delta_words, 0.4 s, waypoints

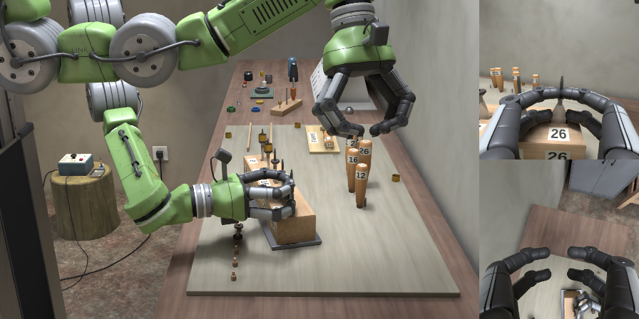R 166 264 713, 8 91 -41, -98 0 -20, 23, tips 18 -19 130, 18 19 131, -18 19 131, -18 -20 131. L 83 428 902, 98 -1 18, 18 -4 -98, 0, tips 18 10 130, 18 -5 131, -18 -17 130, -18 18 130. Base. Camera 535, -1 38 93, 100 3 0

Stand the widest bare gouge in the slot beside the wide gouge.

R right 0 close 1t500500500i500500500m500500500r500501500 L down 4 tipaway 0i500500500m500501500r500499499 B500500500
